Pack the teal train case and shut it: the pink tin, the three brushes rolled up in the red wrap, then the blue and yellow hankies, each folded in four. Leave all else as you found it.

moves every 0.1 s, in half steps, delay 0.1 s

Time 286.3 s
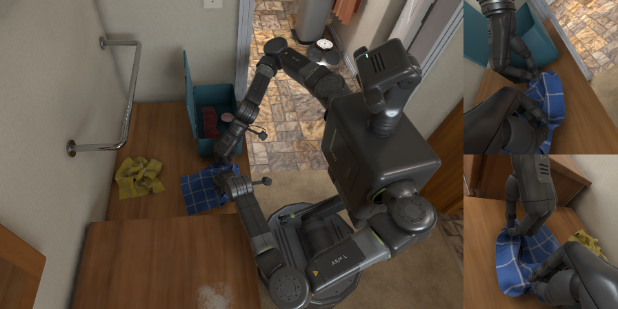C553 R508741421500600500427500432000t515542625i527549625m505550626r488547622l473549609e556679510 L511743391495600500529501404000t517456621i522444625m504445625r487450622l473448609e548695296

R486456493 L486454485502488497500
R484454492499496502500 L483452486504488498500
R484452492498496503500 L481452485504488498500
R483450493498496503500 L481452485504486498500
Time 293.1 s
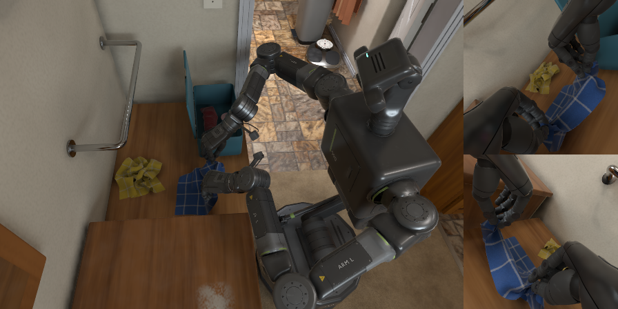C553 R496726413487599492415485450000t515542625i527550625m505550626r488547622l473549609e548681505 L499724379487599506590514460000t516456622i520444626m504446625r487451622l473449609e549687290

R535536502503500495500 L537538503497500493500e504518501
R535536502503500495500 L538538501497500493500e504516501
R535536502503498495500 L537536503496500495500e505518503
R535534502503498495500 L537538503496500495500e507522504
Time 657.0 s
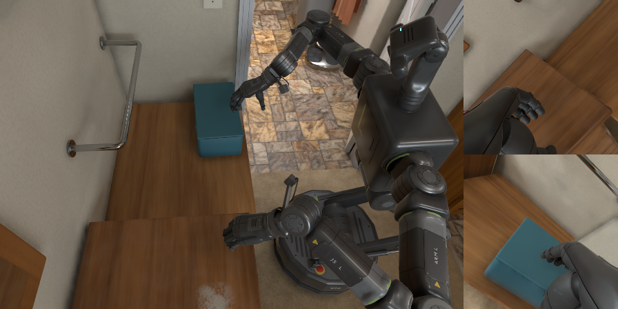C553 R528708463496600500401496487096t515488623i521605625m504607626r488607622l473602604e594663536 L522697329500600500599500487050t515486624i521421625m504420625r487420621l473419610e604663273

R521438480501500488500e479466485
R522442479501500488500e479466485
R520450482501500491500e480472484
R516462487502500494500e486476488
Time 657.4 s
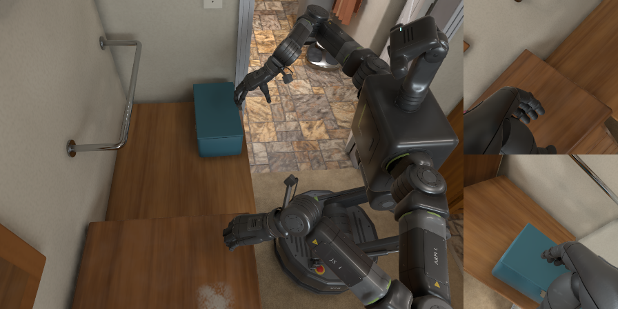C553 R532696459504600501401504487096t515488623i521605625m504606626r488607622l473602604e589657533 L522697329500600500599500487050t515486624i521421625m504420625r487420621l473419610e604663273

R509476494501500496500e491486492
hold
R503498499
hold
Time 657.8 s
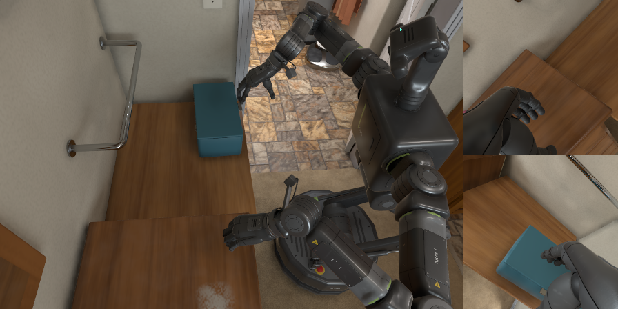C553 R534691457508600501401508487096t515488623i521605625m504606626r488607622l473602604e587654532 L522697329500600500599500487050t515486624i521421625m504420625r487420621l473419610e604663273

hold
hold
hold
hold
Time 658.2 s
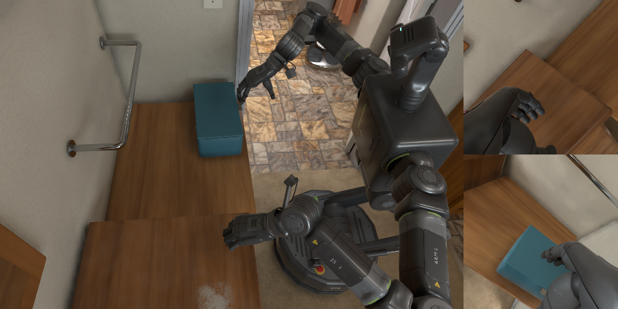C553 R534691457508600501401508487096t515488623i521605625m504606626r488607622l473602604e587654532 L522697329500600500599500487050t515486624i521421625m504420625r487420621l473419610e604663273

hold
hold
hold
hold
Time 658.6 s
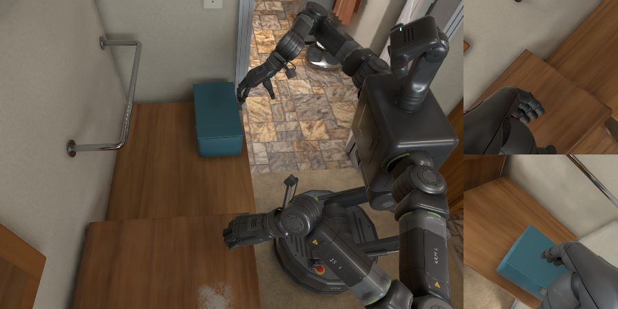C553 R534691457508600501401508487096t515488623i521605625m504606626r488607622l473602604e587654532 L522697329500600500599500487050t515486624i521421625m504420625r487420621l473419610e604663273

done
